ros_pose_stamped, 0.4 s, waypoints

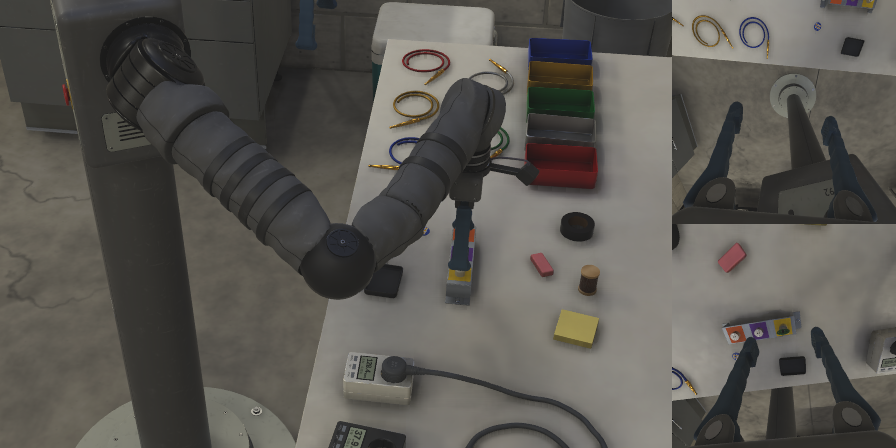R 476 -352 103, 0 0 -100, -43 -90 0, 84. L 340 -17 346, 0 0 -100, -51 -86 0, 124. Camera -94 -1564 1250, 22 74 -64, 95 -30 -1
right_pose: {position: {x: 0.4761, y: -0.3516, z: 0.1031}, orientation: {x: 0.975, y: -0.223, z: -0.002, w: 0.002}}
right_gripper: {position: 0.0840}
left_pose: {position: {x: 0.3399, y: -0.0172, z: 0.3458}, orientation: {x: 0.964, y: -0.264, z: 0.000, w: 0.001}}
left_gripper: {position: 0.1240}

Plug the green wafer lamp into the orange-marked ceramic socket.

right_pose: {position: {x: 0.4759, y: -0.3516, z: 0.0631}, orientation: {x: 0.975, y: -0.223, z: -0.003, w: 0.002}}
right_gripper: {position: 0.0404}
left_pose: {position: {x: 0.3399, y: -0.0172, z: 0.3459}, orientation: {x: 0.964, y: -0.264, z: 0.000, w: 0.001}}
